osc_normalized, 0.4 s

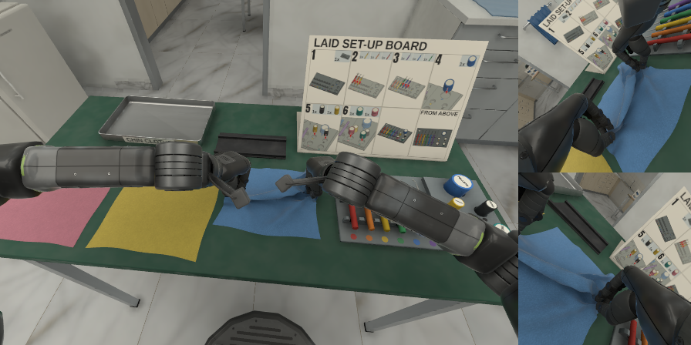R 440 -91 22, 4 -5 -100, 99 15 3, 0, tips 16 36 123, 24 46 124, 6 44 124, -10 43 56, -22 42 51. L 409 91 45, 5 0 -100, -88 47 -4, 0, tips 18 -30 123, 22 -43 123, 5 -41 122, -10 -43 56, -22 -42 51. Base. Head 6 49. Camera 93 8 516, 62 6 -78, 10 -100 0

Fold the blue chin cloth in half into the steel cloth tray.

[-0.023, -0.002, 0.074, 0.013, 0.002, 0.027, 1.00, 0.000, 0.000, 0.000, 0.000, 0.000, 0.000, 0.000, 0.000, 0.000, 0.000, 0.000, 0.000, 0.000, 0.000, 0.000, 0.005, 0.004, 0.030, -0.001, 0.002, 0.059, 1.00, 0.000, 0.000, 0.000, 0.000, 0.000, 0.000, 0.000, 0.000, 0.000, 0.000, 0.000, 0.000, 0.000, 0.000, 0.000, 0.000, 0.000, 0.000, 0.000, 0.000]
